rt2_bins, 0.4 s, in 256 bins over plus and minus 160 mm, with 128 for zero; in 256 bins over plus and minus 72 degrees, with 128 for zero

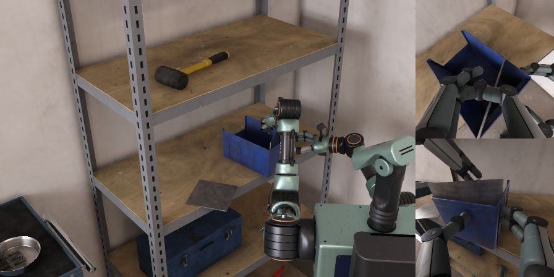R 719 200 101, 27 95 -14, 96 -27 0, 52, tips 0 -35 145, 12 34 147, -12 34 146. L 719 275 156, 66 23 -71, 10 -97 -22, 0, tips 0 -26 105, 12 -11 148, -12 -4 143. Camera -1004 289 1153, 85 11 -52, 11 -99 -3

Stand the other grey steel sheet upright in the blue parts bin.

0 128 128 128 128 128 128 151 128 128 128 128 128 128 128 128 128 127 129 133 130 126 128 255 128 128 129 128 128 128 128 128 128
